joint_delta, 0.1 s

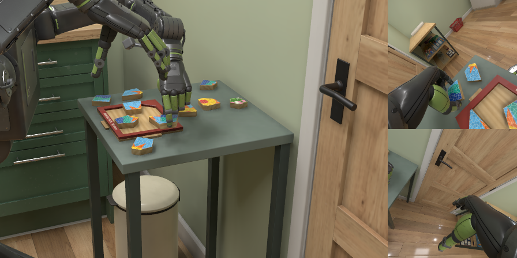R joints 7 105 42 115 -74 94 -146, 335 -360 300, 0 0 -100, 100 0 0, 96, tips 15 -12 123, 21 106 124, 4 106 125, -13 107 122, -28 104 102. L joints 98 29 -95 101 108 -52 -19, 427 -24 63, 0 0 -100, -6 100 0, 29, tips 15 -16 124, 15 -75 125, 7 -44 68, -10 -41 61, -21 -40 55. Torso joints 310. Base. Camera 334 -1351 635, 11 90 -41, 99 -11 2

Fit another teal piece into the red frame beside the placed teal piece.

R500499500500499500499500 L564523436604353562810485t500494499i501506499m500500500r500500500l501500500 B500500500
